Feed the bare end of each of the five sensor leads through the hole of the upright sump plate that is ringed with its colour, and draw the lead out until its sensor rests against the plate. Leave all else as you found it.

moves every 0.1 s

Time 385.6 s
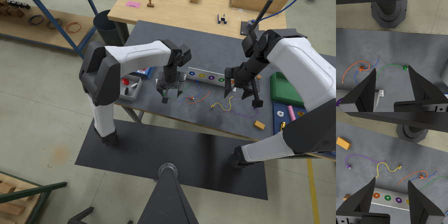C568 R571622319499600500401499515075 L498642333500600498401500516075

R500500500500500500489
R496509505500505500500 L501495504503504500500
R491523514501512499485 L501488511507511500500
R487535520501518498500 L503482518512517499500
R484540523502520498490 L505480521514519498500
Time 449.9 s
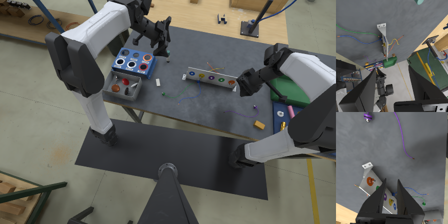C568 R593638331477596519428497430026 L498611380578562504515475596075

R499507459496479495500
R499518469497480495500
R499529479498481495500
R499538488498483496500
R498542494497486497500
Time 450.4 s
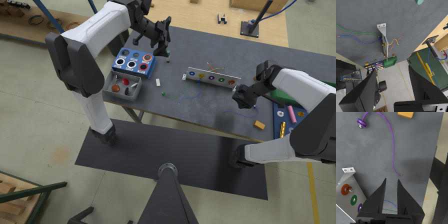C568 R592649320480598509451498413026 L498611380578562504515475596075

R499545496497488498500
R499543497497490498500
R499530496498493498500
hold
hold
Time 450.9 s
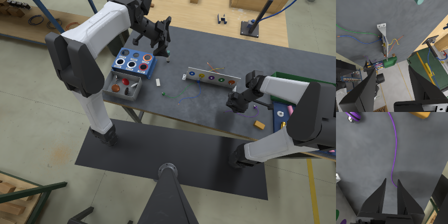C568 R592661320482598505460497408026 L498611380578562504515475596075

hold
R501511499500499500500
R501517499501499501500
R501519498
R501516498
R502513499500500500500
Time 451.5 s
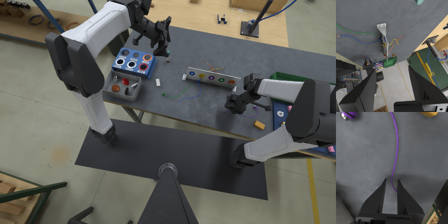C568 R593666320481598506461498408026 L498611380578562504515475596075

R501512498
R500513498
R500515498
hold
R501515497500500500474
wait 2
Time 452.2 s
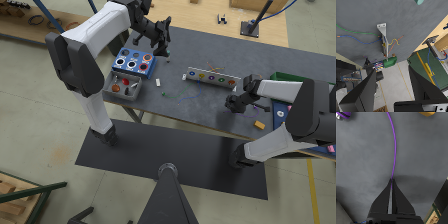C568 R593667319481598505460497408001 L498611380578562504515475596075

R502515502
hold
hold
R502495503500507502500
R501477503498515504500
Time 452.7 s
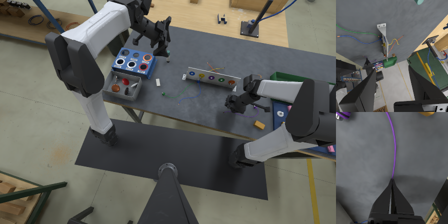C568 R592667318480598505458496409001 L498611380578562504515475596075

R499469506497521505500
R497469512499522505500
R493478515499521505500
R489487514498521506500
R485494513497520506500
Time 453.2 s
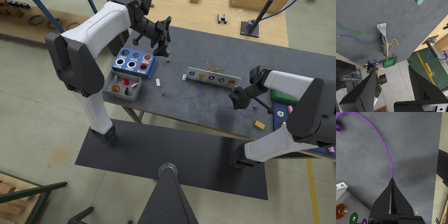C568 R590657321474596506432486428001 L498611380578562504515475596075

R483499513497520507500
R482501515497520507500
R482502519499520507500
R482501521500520507500
R482500520501521507500
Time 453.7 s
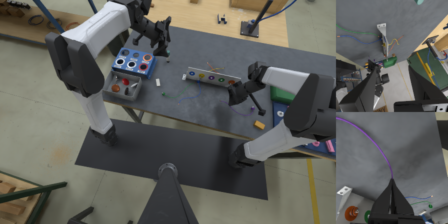C568 R582657327467594512415476453001 L498611380578562504515475596075

R482501516500521507500
R482502513499520507500
R481500512500519507500
R481498513501520508500
R482497513502520507500
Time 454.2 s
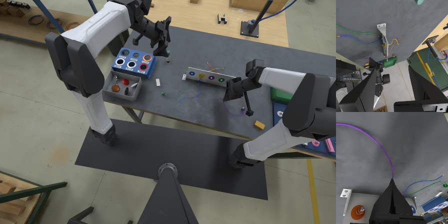C568 R576657333464590523407468480000 L498611380578562504515475596075

R482495514503521507500
R482495515504520506500
R483495516504520506500
R484496516504520505500
R484497515504521505500
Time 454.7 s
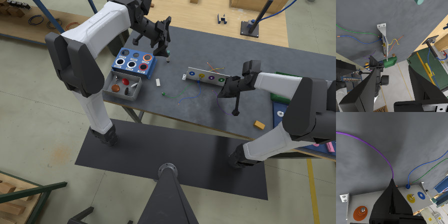C568 R568656340465585538410458512000 L498611380578562504515475596075

R484497514505521505500
R484497514505521506500
R484497514505520505500
R484497514505521505500
R485498512506521504500
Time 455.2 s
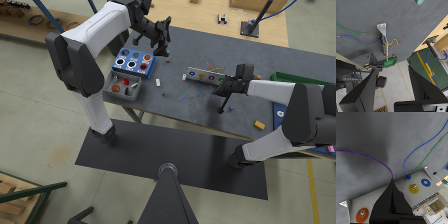C568 R561656346472581552421450535000 L498611380578562504515475596075

R487499511506521504500
R490501509506520504500
R493503507506520504500
R496509502505520503500
R498514499504520502500
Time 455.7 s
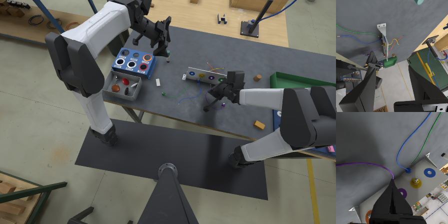C568 R557658349489575565441442556000 L498611380578562504515475596075

R499512498503514501500
hold
hold
hold
hold
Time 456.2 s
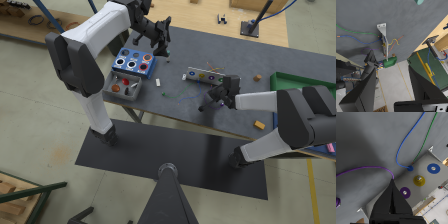C568 R557660350496572569448439560000 L498611380578562504515475596075

hold
hold
hold
hold
hold
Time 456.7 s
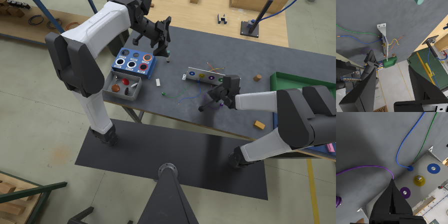C568 R557660350496572569448439560000 L498611380578562504515475596075

hold
hold
hold
hold
hold
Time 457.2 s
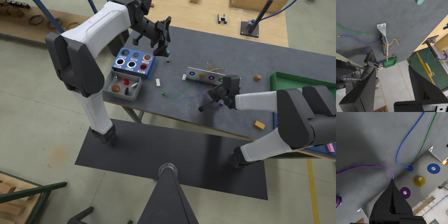C568 R557660350496572569448439560000 L498611380578562504515475596075

hold
hold
hold
hold
hold
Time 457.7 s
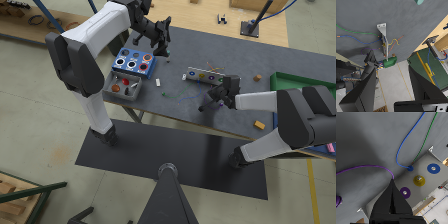C568 R557660350496572569448439560000 L498611380578562504515475596075

hold
hold
hold
hold
hold
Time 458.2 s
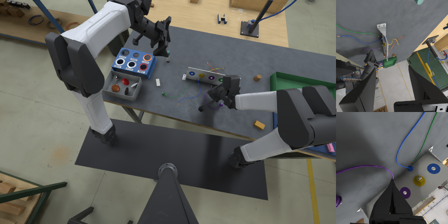C568 R557660350496572569448439560000 L498611380578562504515475596075

hold
hold
hold
hold
hold
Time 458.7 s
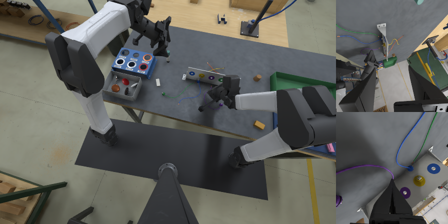C568 R557660350496572569448439560000 L498611380578562504515475596075

hold
hold
hold
hold
hold
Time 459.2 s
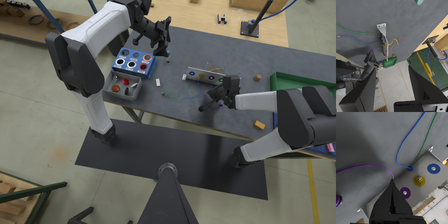C568 R557660350496572569448439560000 L498611380578562504515475596075

hold
hold
hold
hold
hold
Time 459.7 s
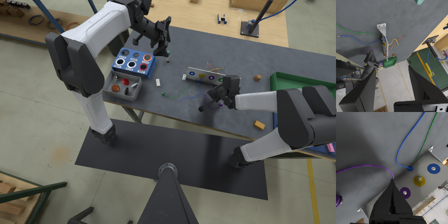C568 R557660350496572569448439560000 L498611380578562504515475596075

hold
hold
hold
hold
hold
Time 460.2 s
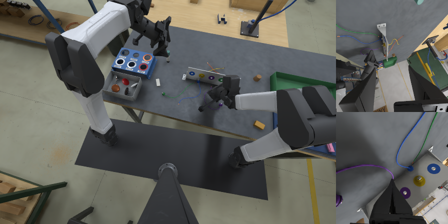C568 R557660350496572569448439560000 L498611380578562504515475596075

hold
hold
hold
hold
hold
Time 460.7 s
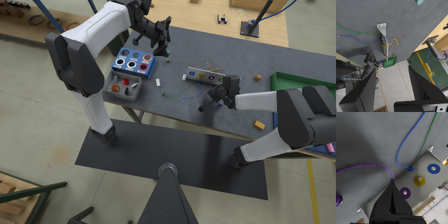C568 R557660350496572569448439560000 L498611380578562504515475596075

hold
hold
hold
hold
hold
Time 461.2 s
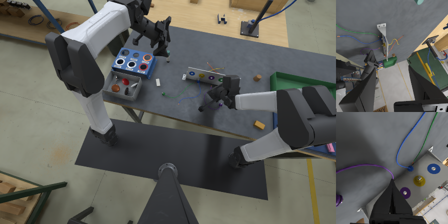C568 R557660350496572569448439560000 L498611380578562504515475596075

hold
hold
hold
hold
hold
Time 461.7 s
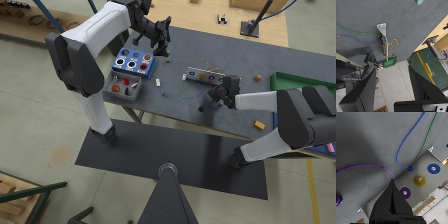C568 R557660350496572569448439560000 L498611380578562504515475596075

hold
hold
hold
hold
hold
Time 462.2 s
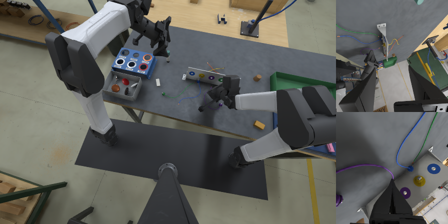C568 R557660350496572569448439560000 L498611380578562504515475596075

hold
hold
hold
R500506498492499497500
R501506498485497494500
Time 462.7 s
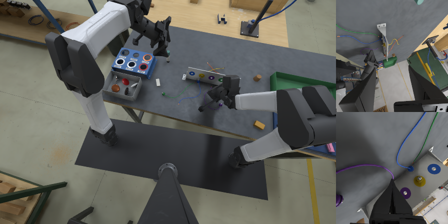C568 R557661349496574567448441562000 L498611380578562504515475596075

R501505498481495493500
R501504498481495493500
R502504497481496493500
R502504497481497493500
R502504496481497493500
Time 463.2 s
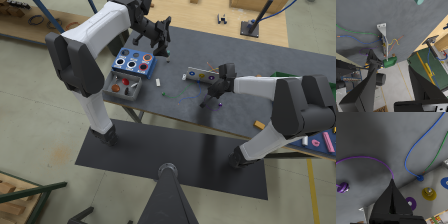C568 R558663348502591542439468573000 L498611380578562504515475596075

R502505496481497493500
R502505495481498494500
R502505495481499494520
R502505496485499495500
R501504498490499497500
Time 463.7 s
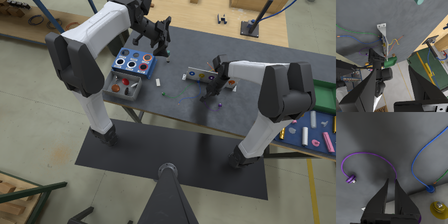C568 R559664346510598515436495577020 L498611380578562504515475596075

R500503499495499498500
hold
hold
hold
hold
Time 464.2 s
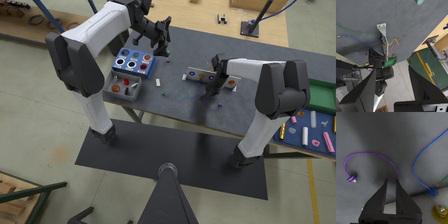C568 R559664346511599512436498577020 L498611380578562504515475596075

R500505500497500498500
R499507500495500496503
R498508501495501496500
R498506502497501498504
R498505502
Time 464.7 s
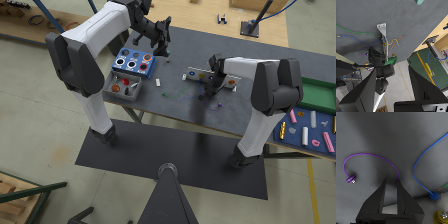C568 R559666346514599507436503577025 L498611380578562504515475596075

R497505503499500499503
R497506503
R496507504500500499503
R495508504
R495509505
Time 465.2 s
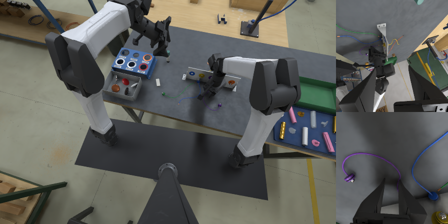C568 R558666347515599507436504577031 L498611380578562504515475596075

R495509505
hold
hold
hold
R496509503501501501506
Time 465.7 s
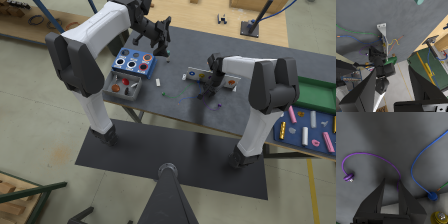C568 R558666347515599507436505577031 L498611380578562504515475596075

hold
R496509503500501500505
hold
R496509503500501500504
hold
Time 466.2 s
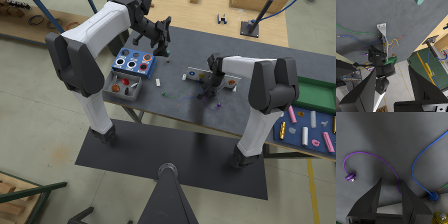C568 R558666347516599506437505577046 L498611380578562504515475596075

R496509505501500501500
hold
hold
hold
R497506504503500502496
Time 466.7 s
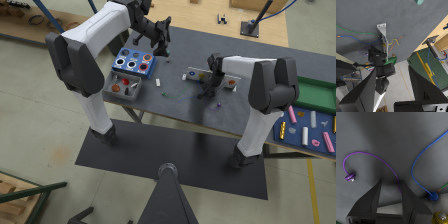C568 R558666347516599506437505577046 L498611380578562504515475596075

R499504503505500504500
R499505502506499505496
R497506502505499505500
R498506501503500503496
R498506501502500502500
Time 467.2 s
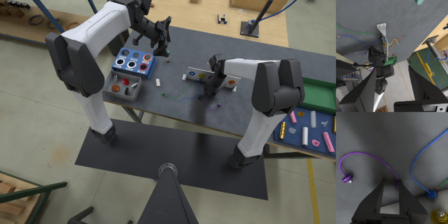C568 R558667348512599512436498577034 L498611380578562504515475596075

R498506502502500502496
hold
R497506503502500502496
hold
R497506504502501502496
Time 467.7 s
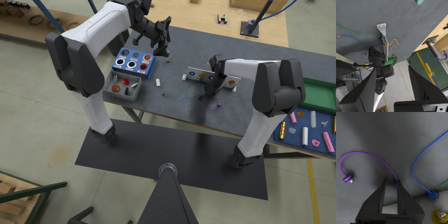C568 R559667347512599511436499577022 L498611380578562504515475596075

hold
R497506505502501503496
hold
R496506504502500502496
hold
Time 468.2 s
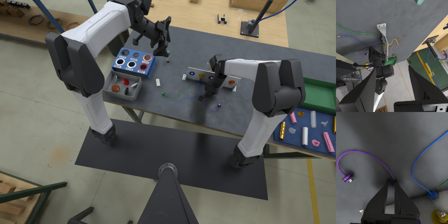C568 R558667347512599512436499577014 L498611380578562504515475596075

R497506504502501502496
hold
R497506505502501502497
hold
R496506504502500502497
